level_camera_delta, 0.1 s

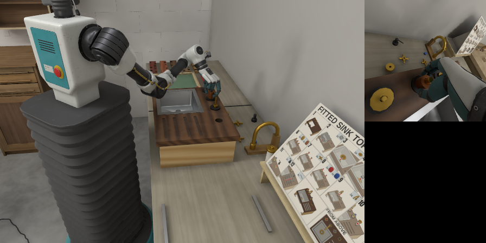R 158 601 1229, -2 100 -1, 79 1 -61, 35, tips 13 21 124, 23 72 126, 5 70 125, -10 42 56, -22 41 51. Base. Camera 786, 0 54 84, 100 -1 0

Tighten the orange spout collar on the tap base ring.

R499500499501447500501t500500500i500501500m500500500r500500500l500500500 B500500500
